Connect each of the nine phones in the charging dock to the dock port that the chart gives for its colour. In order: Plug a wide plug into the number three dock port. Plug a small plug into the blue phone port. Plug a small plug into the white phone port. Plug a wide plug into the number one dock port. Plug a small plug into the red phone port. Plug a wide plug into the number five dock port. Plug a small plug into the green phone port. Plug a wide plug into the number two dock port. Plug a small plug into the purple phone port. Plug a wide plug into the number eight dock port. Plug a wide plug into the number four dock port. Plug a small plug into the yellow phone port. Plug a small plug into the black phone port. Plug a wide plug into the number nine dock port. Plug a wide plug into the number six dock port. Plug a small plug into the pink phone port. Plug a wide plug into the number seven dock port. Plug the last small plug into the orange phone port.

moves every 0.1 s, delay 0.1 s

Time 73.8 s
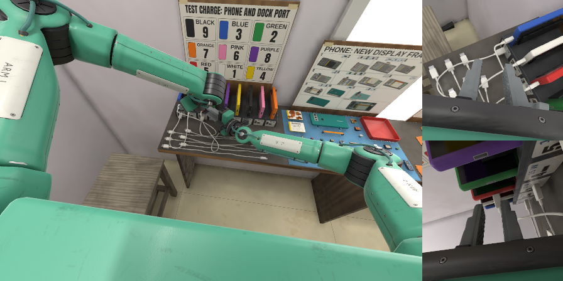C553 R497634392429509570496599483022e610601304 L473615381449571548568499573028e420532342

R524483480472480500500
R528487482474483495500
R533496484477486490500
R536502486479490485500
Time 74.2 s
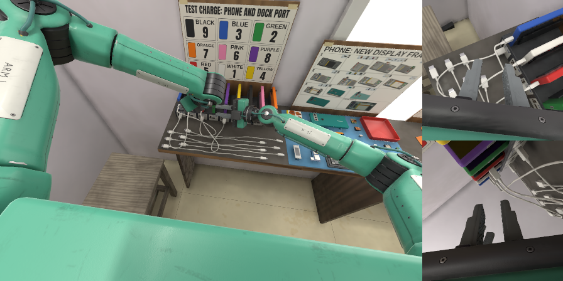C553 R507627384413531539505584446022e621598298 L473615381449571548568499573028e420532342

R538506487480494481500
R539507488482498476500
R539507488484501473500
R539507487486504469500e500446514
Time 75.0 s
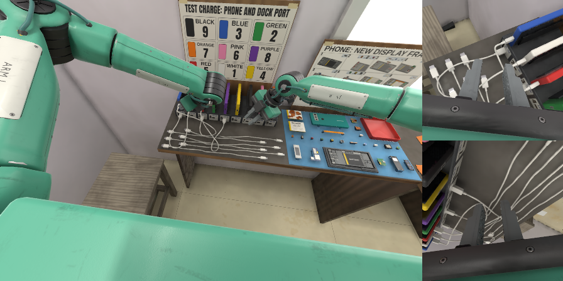C553 R541632373463592508543525414022e627558306 L473614381448571547567500575028e420532342

R539507488497518459500 L498492492500485500500
R539507489499522457500 L499500493500486500500
R540508489501525456500e449486528 L500511495500490500500
R535509490503526460500e449499526 L499520497500495500500
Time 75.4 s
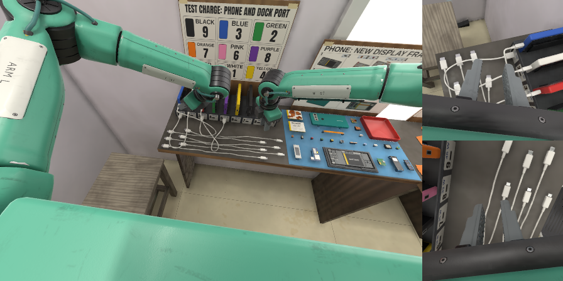C553 R559636369524597504525498403022e614544315 L472613378440571536551500586028e423533343

R529512491504524466500e455511521 L499524498
R520517492503517476500 L500525498
R511521495502510487500 L501523499
R505519498501505494500 L501518499
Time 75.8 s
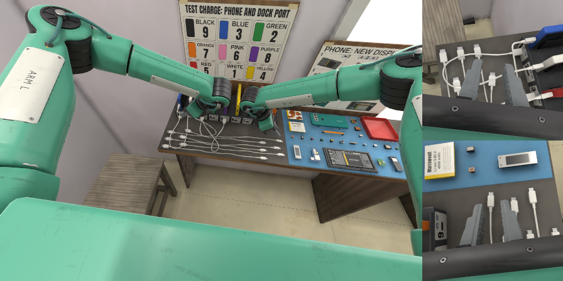C553 R572642365566574492490498401022e597547323 L472623377438571533547500588028e426540344

R501515499 L500513499
R499508499 L500506499
hold
hold
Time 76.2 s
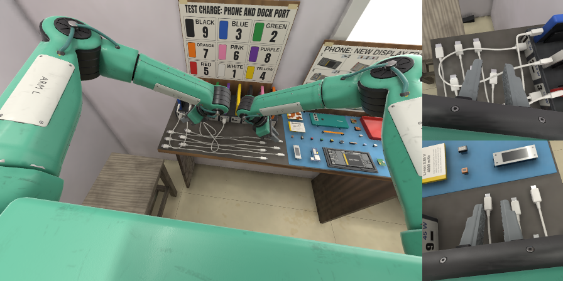C553 R573649364570571489485500401022e593553325 L472629377438571534547500588028e427544345

R507503501500501500500
R513507502500502500500
R514510502500502501500
R510511501500502501500
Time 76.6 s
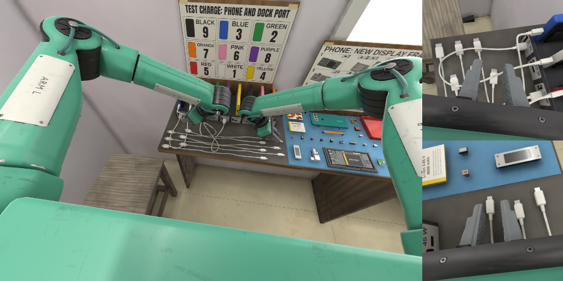C553 R576651365570571488484500401022e594554324 L472629377438571534547500588028e427544345

R505510500
R502507500e500514500 L499499499
R500503499
hold
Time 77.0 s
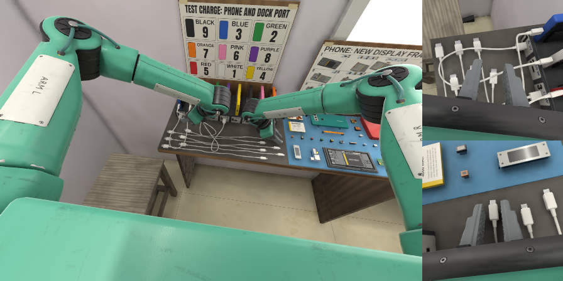C553 R579655366569571487482499402022e596558324 L472629377438571534547500588028e427544345

hold
R500499499500500500478
hold
hold
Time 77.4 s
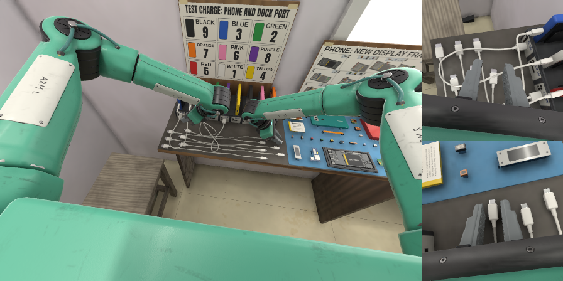C553 R579656366569571487482499402018e596558324 L472629378438571534547500588028e427544345

hold
R501498499
R503496499
R507492498 L501499499
